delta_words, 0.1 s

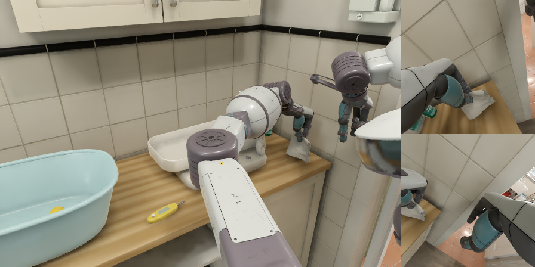R 466 410 807, 0 100 0, 82 0 57, 24, tips 21 27 153, 22 89 155, 9 54 93. L 385 512 990, 13 99 6, -80 14 -58, 0, tips 21 -50 154, 24 -69 155, 9 -56 79. Camera 625, -1 44 90, 100 3 0

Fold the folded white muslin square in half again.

R right 0 close 1t500500500i500500500m500500500 L right 0t503475490i505526489m500500500
